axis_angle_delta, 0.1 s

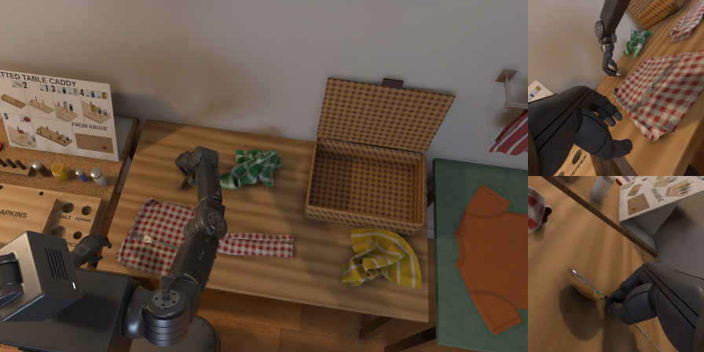R 627 -55 13, 1 0 -100, 36 93 0, 0, tips 11 38 102, 17 40 105, 3 40 105, -11 38 102, -24 40 91. L 281 121 76, 25 -11 -96, -88 39 -27, 29, tips 13 -18 104, 18 -60 105, 3 -60 106, -10 -60 103, -23 -62 92. Base. Camera -51 -435 1420, 45 6 -89, 15 -99 1

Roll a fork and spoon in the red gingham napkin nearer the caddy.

right position: 0.0 0.0 0.1; thumb: 0.5 1.5 -0.8; index: -0.1 -1.2 -0.5; middle: 0.1 -0.4 -0.2; ring: 0.0 0.0 0.0; little: 0.0 0.0 0.0
left position: 0.0 0.0 0.0; gripper: 2.9; thumb: 0.0 0.0 0.0; index: 0.0 0.0 0.0; middle: 0.0 0.0 0.0; ring: 0.0 0.0 0.0; little: 0.0 0.0 0.0
base: 0.0 0.0 0.0
